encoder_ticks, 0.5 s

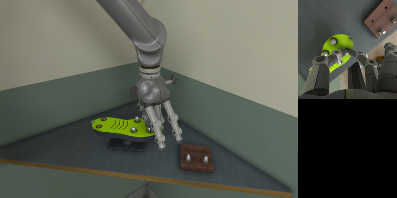R joints -45 47 -39 109 34 46 59, 562 125 105, 1 0 -100, -4 -100 0, 7, tips 0 -16 175, 30 112 167, 0 14 177, -30 112 166. Torso joints 877. Base. Camera 294 -288 461, 47 75 -47, 84 -54 -1
1534,2584,1607,3290,2430,2573,2717,7,0,-16,175,30,112,167,0,14,177,-30,112,166,877,0,0,2048

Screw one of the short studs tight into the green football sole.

1486,2620,1547,3294,2493,2611,2938,0,0,-12,174,30,112,167,0,8,176,-30,112,167,877,0,0,2048
